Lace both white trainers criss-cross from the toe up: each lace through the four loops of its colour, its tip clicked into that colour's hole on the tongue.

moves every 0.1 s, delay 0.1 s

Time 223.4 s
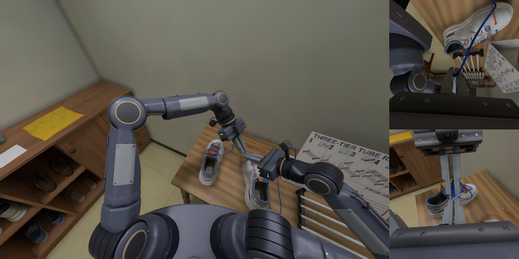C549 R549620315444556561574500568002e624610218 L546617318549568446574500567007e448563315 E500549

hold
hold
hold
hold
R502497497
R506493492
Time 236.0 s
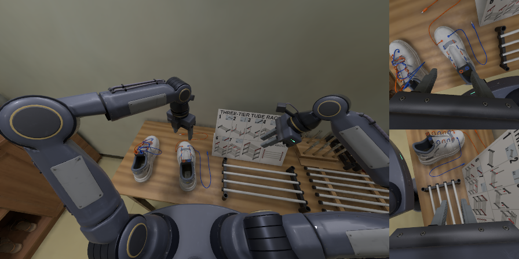C549 R566610325458590513530500596028e625585253 L482617340500600500585500447070e422546291 E500549

R495502501499502499503 L497501499500501499460
R490506505498506499500 L495503500500502498460
R483512510497510498500 L492505501499504497460
R478516513496514497500 L489507501499505497500
R474519515495516496500 L487509501499506496500
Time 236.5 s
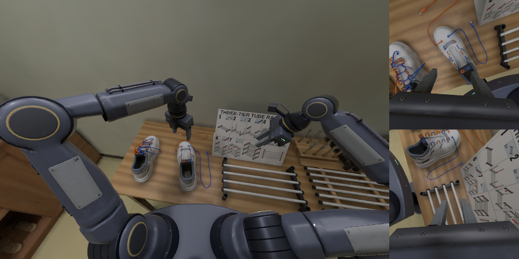C549 R561614328461591514539503592031e623582255 L480619341503600499582497443070e421546290 E500549

R473520517495517496500 L487510501499506495500
R472520517495518496500 L486510501498506495500
R472520518496518497500 L486510501499506496460
R472520517496518497500e480482531 L487509501499506496464
R472521517497519497500e479486534 L488509501499506495500
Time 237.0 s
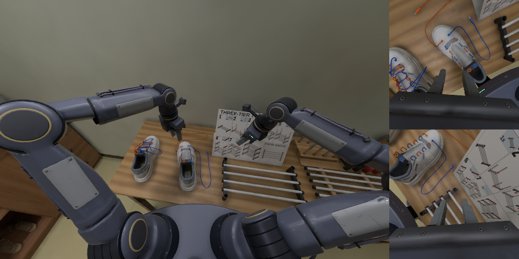C549 R547625337472595515566507575031e615569266 L474624342510599496575490435030e415547289 E500549

R472521518497519496500e477489536 L487510502499507495500
R472520518498518497500e476493537 L487510502500507495500
R473519517498518497500e476496537 L487509501500506495500
R472520517498519497500e475500539 L487509501499506495500
R472520517499519497500e473503539 L487510501499506495500
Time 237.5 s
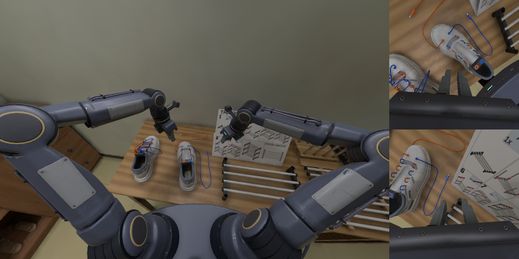C549 R533636347484597517587506549031e603564285 L467630343519598493566482427013e410550288 E500549

R472520518499519497500 L488510502500506495500
R473520517500519497500 L488509501500506495500
R473521517500519497500 L487509501500506495500
R476522514500516498500 L487509501500506495500
R481525511501513499500 L488509501500506495500
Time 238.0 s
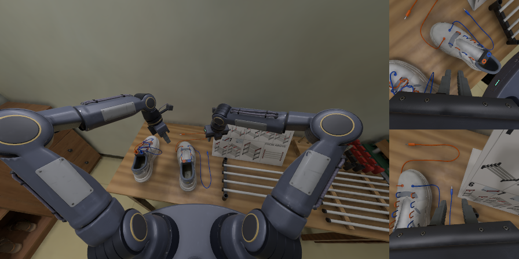C549 R519647356496598519598501517031e588566304 L461635344527596490556476420013e404553288 E500549

R488529507501508499500e486516521 L488509502500506495500
R494533503501504500500e491519518 L488509502501506495500
R498536500500502500500e495519515 L488509502501506495500
R499537499e496519513 L488509501500506495500
R499535499e496519513 L488509501500505495500
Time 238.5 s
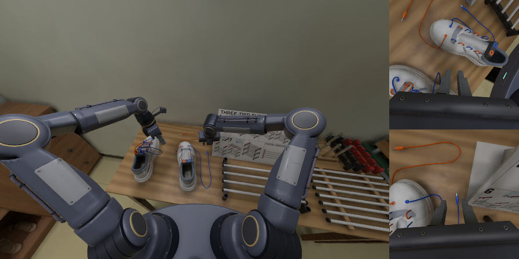C549 R515664359499598520600500506031e580574315 L455640345534593487544472415013e398558289 E500549

R500533499e497518511 L489509501501505495500
R502524499e499514508 L492506500501504497500
R503516499 L495503500500503498500
R503507499 L498501500
hold
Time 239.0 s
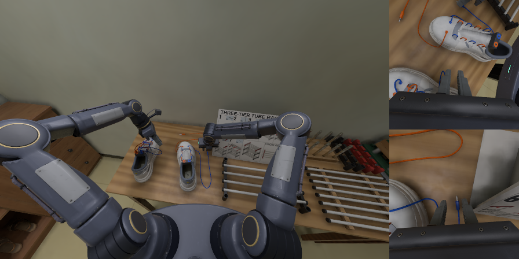C549 R515677359499598520600500507031e579582319 L450644346539591485536470412013e394562289 E500549

R501500499
hold
hold
R500499499
L501499498
R501499499 L502499498
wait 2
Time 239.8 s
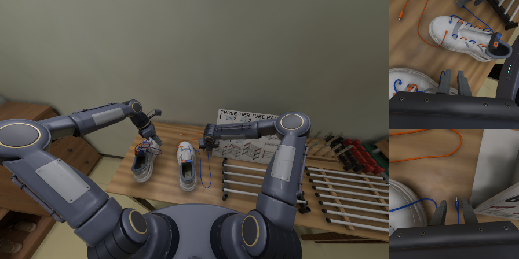C549 R515678359499598520600500507031e579582319 L451644346539591485536470412013e394563289 E500549

hold
Le497504501
Le491511502
Le484519502
Le481525503
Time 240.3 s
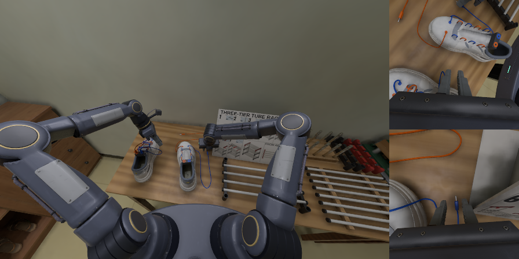C549 R515678359499598520600500507031e579582319 L451644346539591485536470412013e393564290 E500549

Le481528504
Le483529505
Le484530505
Le486531506
hold
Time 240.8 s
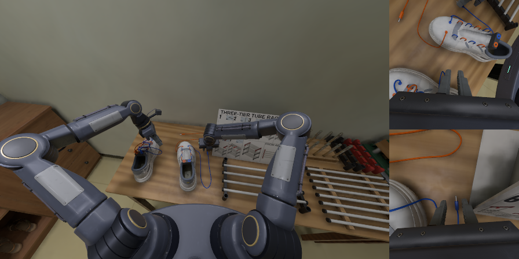C549 R515678359499598520600500507031e579582319 L451643346539591485536470412013e383578291 E500549

Le496510502
hold
hold
hold
R499501495500499500497
R497504490500499500497
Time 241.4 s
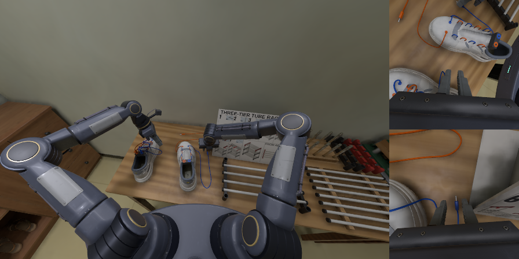C549 R515678359499598520600500507031e579582319 L451644346539591485536470412013e381583292 E500549

R497507487
R498510486501499501500
R499511490
R500511495
R503507499
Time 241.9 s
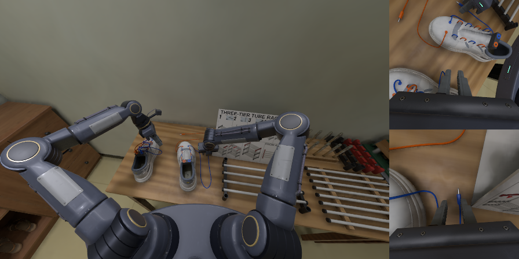C549 R514682354498598521600500508028e578583320 L451644346539591485536470412013e381583292 E500549

R505506500500500500472
R505503500
R502500499500500500500
hold
R500499500
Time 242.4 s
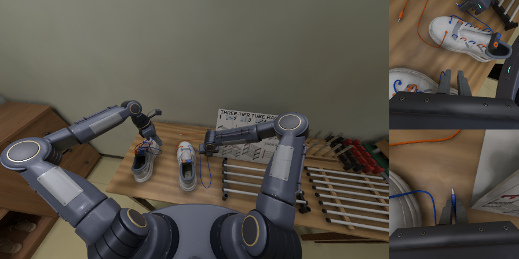C549 R515684354498598521600500508008e579584320 L451644346539591485536470412013e381583292 E500549

R497495502501498500500
R494489505503494500500
R494481510505490501500
R495476515505486501500e507494494
R494475516503483500500
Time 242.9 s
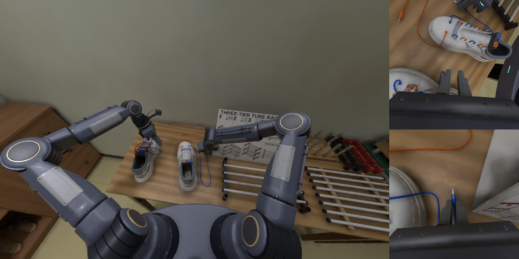C549 R513679357495597525598500518008e579582319 L451644346539591485536470412013e381583292 E500549

R492478516500481499500
R489479516498481499500
R488481515498480498500
R488482514498480499500
R489482514498480499500e495511507
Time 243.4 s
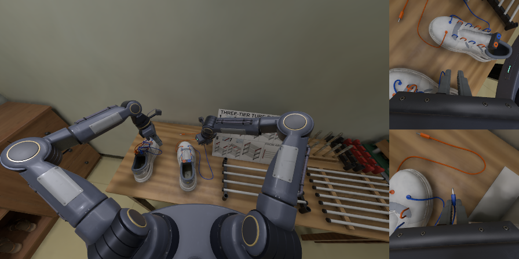C549 R508668365489597521586499550008e579581319 L451644346539591485536470412013e381583292 E500549

R490483512498481498500
R490485509498481498500
R489487503498480497500
R490490497498480496500
R491491494499481495500
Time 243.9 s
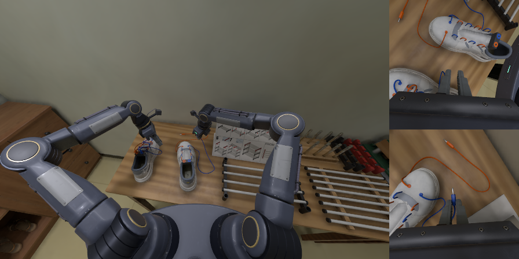C549 R502660370487598512564499577008e576585322 L451643346539591485536470412013e381583292 E500549

R492492492499481495500
R492493492498481495500e488505506
R491493491497480495500
R490493491497480495500
R490493491497481496500
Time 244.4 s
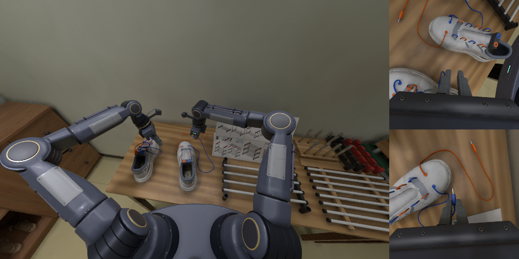C549 R498657366493600505533498594008e570586324 L451643346539591485536470412013e381583292 E500549

R492495492496481496500
R493496492495481495500
R495498492493482495500
R496500491492483494500
R497501491491484494500e481511507
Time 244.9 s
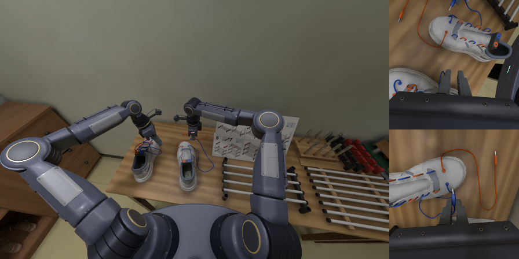C549 R494655363501600494500506600008e561586327 L451643346539591485536470412013e381583292 E500549

R497501491491483495500 L501500499
R497501492490483496500 L502504499
R496501492490484496500 L503510500
R494503492492486497500 L505518500501500500500
R492507491493489498500 L507526500
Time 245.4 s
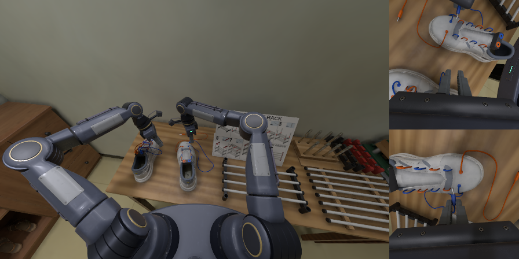C549 R491656359514597479472524593008e551592329 L451647346539591485536470412013e381584293 E500549

R490510491495493499500 L508529500
R488511493498496499500 L507528501
R490509494 L505522501e500515508
R494507496500500500500 L504515500
L503507499
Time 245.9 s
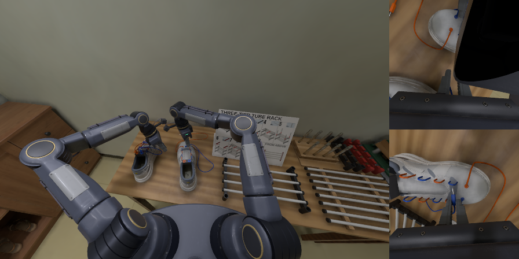C549 R486661355518595475464530588008e543596330 L454660347539591485536470411013e381591297 E500549

L502501499
hold
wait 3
R502499499
hold
hold
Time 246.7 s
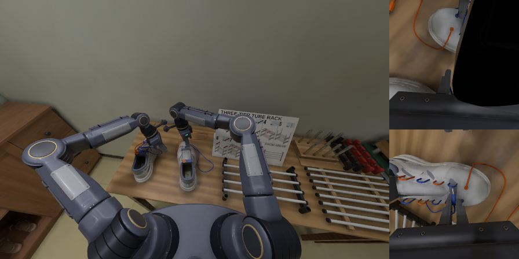C549 R486662355518595475464530588008e543596331 L455661347539591485536470412013e381592297 E500549

hold
R499500498500500501500 L507500499501500498500
R498501497499501502500 L513502500501499496500
R497502496499501504500 L519504500502498494500
R497502496498502506500 L522505501503498493500
R496502496497503509500e511510503 L525505500504498492500
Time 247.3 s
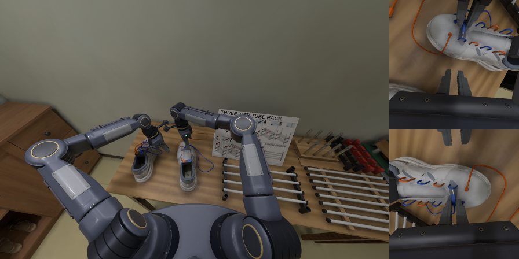C549 R485662354515595474464530588008e544597331 L459662347544589487536470412013e381594298 E500549

R495503496496503510500e514512502 L525505501504497492500
R495503495496503509500e511511502 L523504501503497492500
R494501495497503508500 L520504501503497493500
R495501496498502506500 L515503500502498495500
R497500497498501505500 L511502499502499496500
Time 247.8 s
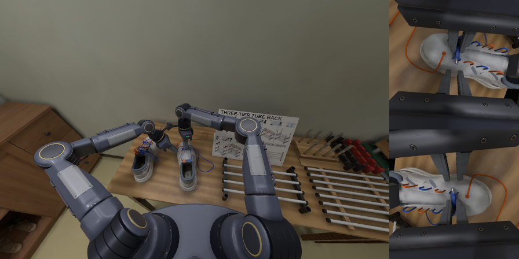C549 R482664353499595468464530588008e550601332 L470665348556583495535470411013e381600300 E500549

R499500498 L508500500
L505500500501499498500
L503500499
L501500499500500500500
hold
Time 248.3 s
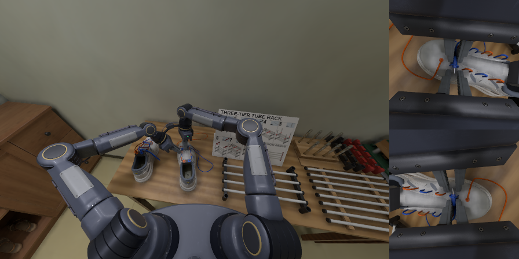C549 R481664352495594466464530588008e551602332 L474666348560580497536470411013e381602300 E500549

L501499499500500500487
hold
hold
hold
hold
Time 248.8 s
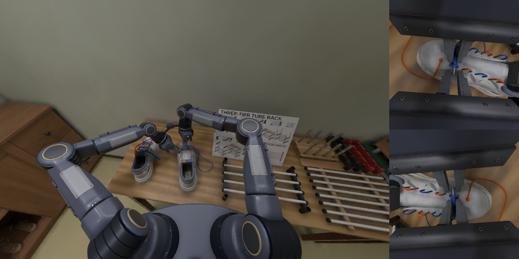C549 R481664352495594466464530588008e551602332 L474666348560580497535470411013e381602300 E500549

hold
hold
hold
hold
hold
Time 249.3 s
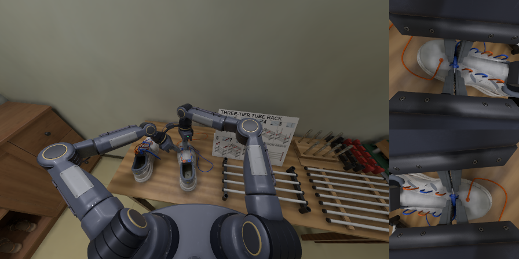C549 R481664352495594466464530588008e551602332 L474666348560580497536470411002e381602300 E500549

R501500499501501500510
R501500499501501500505
hold
R500499499500500500500
hold
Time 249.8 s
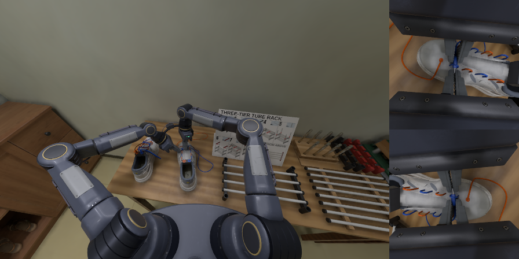C549 R481664352494594466464530589008e551602332 L474666348560580497536470411002e381602300 E500549

R500499499
R502499500
R506495503499501503500 L498499498500501502500e500503501
R511490506498502505500 L494499497499501504500e501499501
R515492507497502507500 L492498496498502506500e504491502
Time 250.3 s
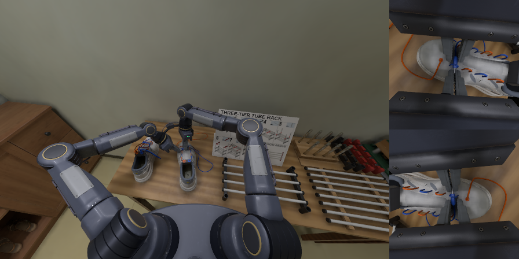C549 R482663353493594466464530588013e552602332 L474666348559581497535470411002e381602300 E500549

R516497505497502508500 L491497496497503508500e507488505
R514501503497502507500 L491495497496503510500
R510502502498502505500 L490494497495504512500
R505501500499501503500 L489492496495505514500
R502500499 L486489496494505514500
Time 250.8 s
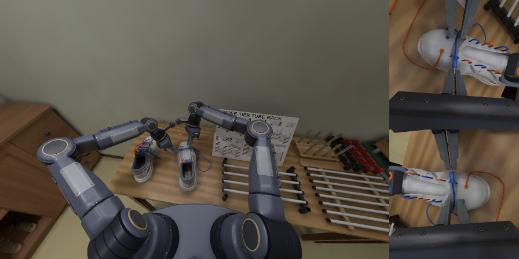C549 R488662356481590462464530588013e562604331 L468664347546588489535470411002e384596303 E500549

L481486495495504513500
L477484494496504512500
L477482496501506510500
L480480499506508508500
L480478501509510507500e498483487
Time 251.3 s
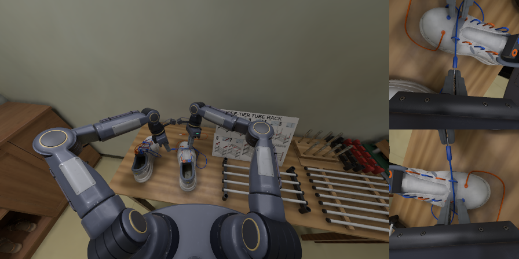C549 R488662356480590461464530588013e562605331 L458657345524595480534472410002e389585303 E500549

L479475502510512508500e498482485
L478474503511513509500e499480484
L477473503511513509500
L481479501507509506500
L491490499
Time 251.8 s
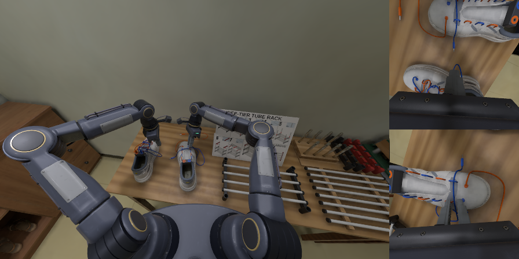C549 R488662356480590461464530588013e562604331 L447645347507600495516493402000e388574294 E500549

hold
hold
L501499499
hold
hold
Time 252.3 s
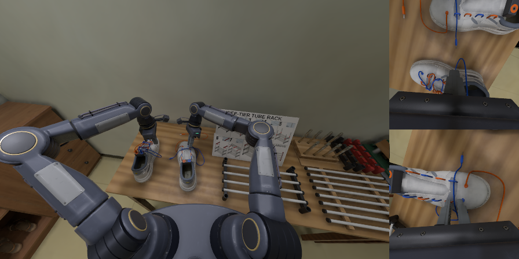C549 R488662356480590461464530588013e562605331 L445642347505600496513495401000e388572292 E500549

hold
hold
L503505498501501502517
L506513497501501504500
L512524496501502508500
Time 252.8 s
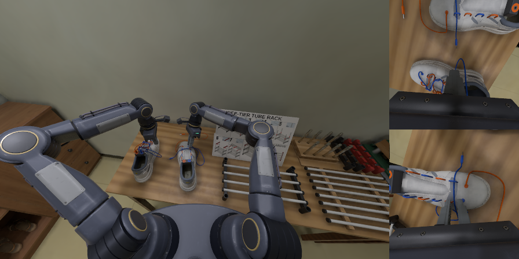C549 R488662356480590461464530588013e562605331 L445644346503600497513496401000e388572293 E500549

L516532496501503510500
L517537496501503511500e520514531
L515539496501503511500e521517532
L512538496501502509500e518519528
L508535497501501505500
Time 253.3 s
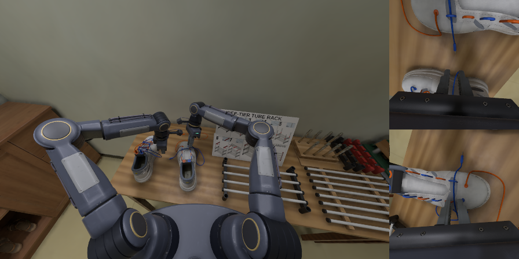C549 R488662356480590461464530588013e562605331 L452662345486599498508499400017e397577305 E500549

L503531498
L501529499
L500521499500500500500
L500514499
L501506499
